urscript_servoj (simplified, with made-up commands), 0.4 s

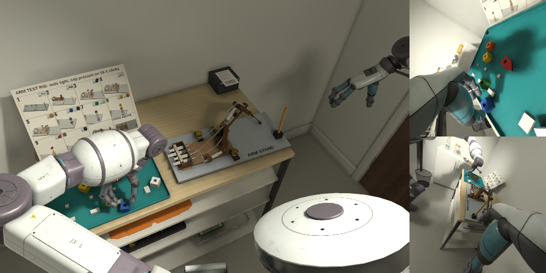R joints -22 127 53 65 148 -82 -83, 805 -450 222, 0 1 -100, 9 100 1, 119, tips 21 -14 152, 30 130 154, 6 130 155. L joints 157 61 -133 118 91 -115 133, 534 435 60, -46 -2 -89, 4 -100 0, 38, tips 21 -29 153, 33 -87 154, 9 -87 154. Torso joints 291. Base. Camera -36 240 1015, 66 -9 -75, -10 -99 4
right: servoj([-0.3924, 2.2171, 0.9175, 1.1326, 2.5906, -1.4358, -1.4427])
right: rq_move(0)
right: set_thumb([0.021, -0.014, 0.152])
right: set_index([0.030, 0.130, 0.154])
right: set_middle([0.006, 0.130, 0.155])
left: servoj([2.7429, 1.0720, -2.3160, 2.0581, 1.5961, -2.0125, 2.3162])
left: rq_move(174)
left: set_thumb([0.021, -0.029, 0.153])
left: set_index([0.033, -0.087, 0.154])
left: set_middle([0.009, -0.087, 0.154])
set_torso([0.291])
set_base([0.000, 0.000, 0.0000])

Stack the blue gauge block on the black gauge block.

right: servoj([-0.3932, 2.2176, 0.9177, 1.1321, 2.5911, -1.4357, -1.4431])
left: servoj([2.6929, 1.0711, -2.3126, 2.0553, 1.5676, -1.9827, 2.3322])
set_base([0.000, 0.000, 0.0003])
